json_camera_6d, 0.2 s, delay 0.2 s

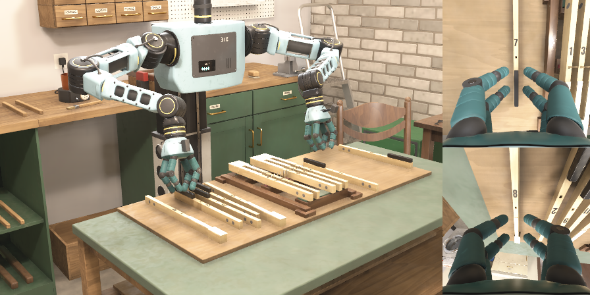R -107 107 1552, 13 99 -8, 78 -6 62, 23, tips 19 -20 131, 19 20 131, -19 20 131, -19 -20 131. L 338 -5 1898, 18 98 -2, -79 13 -60, 22, tips 19 19 131, 19 -19 131, -19 -19 132, -19 19 131. Base. Camera 652, -2 -96 -29
{"right": {"position": [-0.107, 0.107, 1.552], "rotation": [-0.608, 0.143, 0.781, 0.782, -0.059, 0.620], "gripper": 0.023, "thumb": [0.019, -0.020, 0.131], "index": [0.019, 0.020, 0.131], "middle": [-0.019, 0.020, 0.131], "ring": [-0.019, -0.020, 0.131]}, "left": {"position": [0.338, -0.005, 1.898], "rotation": [0.591, -0.120, -0.797, -0.786, 0.133, -0.603], "gripper": 0.022, "thumb": [0.019, 0.019, 0.131], "index": [0.019, -0.019, 0.131], "middle": [-0.019, -0.019, 0.132], "ring": [-0.019, 0.019, 0.131]}, "base": [0.000, 0.000, 0.000]}

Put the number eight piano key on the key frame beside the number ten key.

{"right": {"position": [-0.100, 0.117, 1.541], "rotation": [-0.610, 0.065, 0.790, 0.785, -0.088, 0.613], "gripper": 0.023, "thumb": [0.019, -0.020, 0.131], "index": [0.019, 0.020, 0.131], "middle": [-0.019, 0.020, 0.131], "ring": [-0.019, -0.020, 0.131]}, "left": {"position": [0.338, -0.005, 1.898], "rotation": [0.592, -0.120, -0.797, -0.786, 0.133, -0.603], "gripper": 0.022, "thumb": [0.019, 0.019, 0.132], "index": [0.019, -0.019, 0.131], "middle": [-0.019, -0.019, 0.131], "ring": [-0.019, 0.019, 0.131]}, "base": [0.000, 0.000, 0.000]}
